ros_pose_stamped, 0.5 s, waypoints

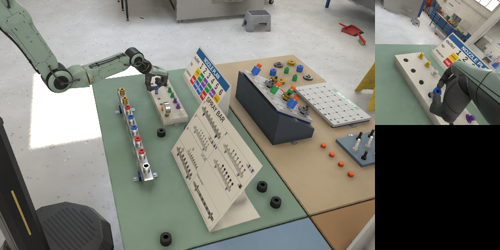R 670 -94 60, 4 -1 -100, 99 -13 4, 7, tips 22 37 128, 24 73 130, 8 54 76, -14 50 69. Base. Camera -339 -1176 977, 60 52 -61, 67 -74 3
pose: {position: {x: 0.6702, y: -0.0938, z: 0.0599}, orientation: {x: 0.752, y: 0.659, z: 0.013, w: 0.017}}
gripper: {position: 0.0074}
thumb: {thumb_x: 0.0223, thumb_y: 0.0370, thumb_z: 0.1280}
index: {index_x: 0.0239, index_y: 0.0731, index_z: 0.1302}
middle: {middle_x: 0.0084, middle_y: 0.0539, middle_z: 0.0761}
ring: {ring_x: -0.0135, ring_y: 0.0504, ring_z: 0.0685}
base: {forward: 0.0000, left: 0.0000, turn_left: 0.000}

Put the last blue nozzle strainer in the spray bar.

pose: {position: {x: 0.5982, y: -0.1577, z: 0.0998}, orientation: {x: 0.752, y: 0.659, z: 0.012, w: 0.016}}
gripper: {position: 0.0000}
thumb: {thumb_x: 0.0227, thumb_y: 0.0435, thumb_z: 0.1253}
index: {index_x: 0.0251, index_y: 0.0662, index_z: 0.1266}
middle: {middle_x: 0.0084, middle_y: 0.0540, middle_z: 0.0759}
ring: {ring_x: -0.0135, ring_y: 0.0513, ring_z: 0.0668}
base: {forward: -0.0001, left: 0.0000, turn_left: 0.000}
